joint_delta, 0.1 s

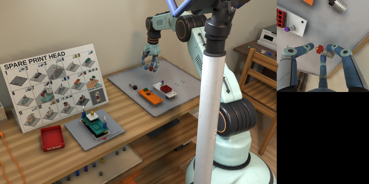R joints 17 43 62 3 66 -13, 590 -186 88, 0 0 -100, 100 -8 0, 34, tips 0 -36 146, 20 9 149, -14 10 147. Torso joints 251. Base. Camera -354 725 826, 61 -54 -57, -63 -77 6

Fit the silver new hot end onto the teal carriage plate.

R487452516497532515485t500500500i494499497m507499497 B500500500
